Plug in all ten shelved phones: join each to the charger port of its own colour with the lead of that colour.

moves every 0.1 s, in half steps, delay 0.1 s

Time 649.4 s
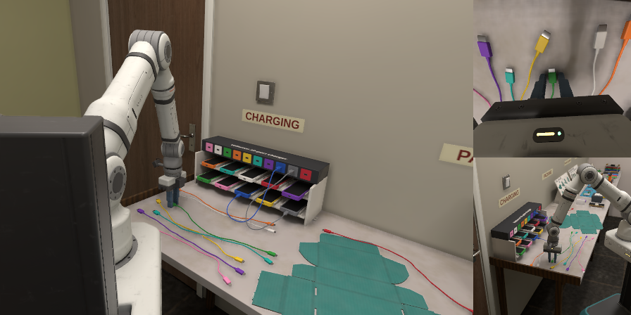C519 R446634493500600500546500589023e441494449

hold
R501502499500500500500
hold
hold
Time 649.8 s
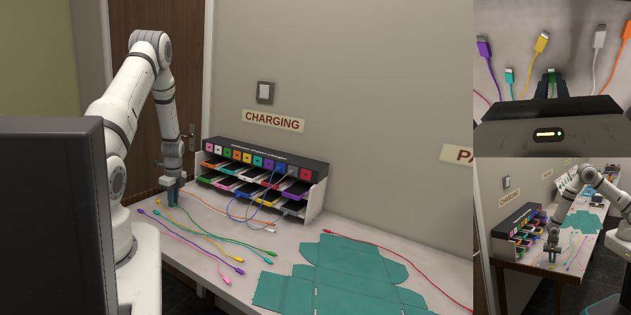C519 R446634493500600501546499589014e441494449

hold
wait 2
R500484500
R501462501500504500500
R506432503500518500500
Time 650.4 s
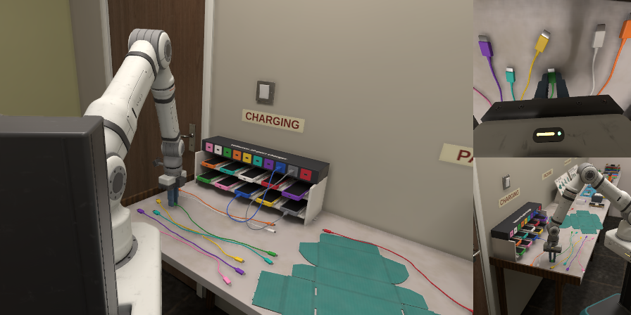C519 R446631494500600500547500588014e441492447

R513410507500534500500
R521392513500554500500
R528386520500570500500
R537392525500578500500
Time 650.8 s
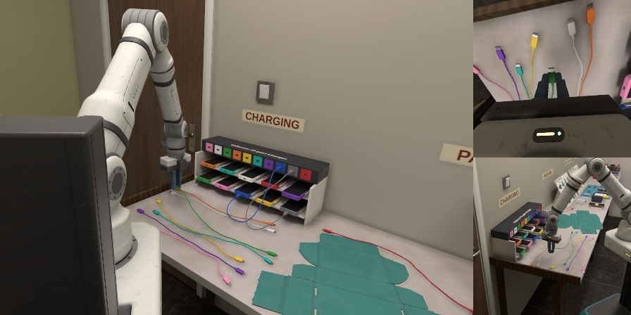C519 R450609496500600501575499566014e441481436

R547404530500582500500
R557418537500582500500
R565430542500582500500
R574444551500582500500
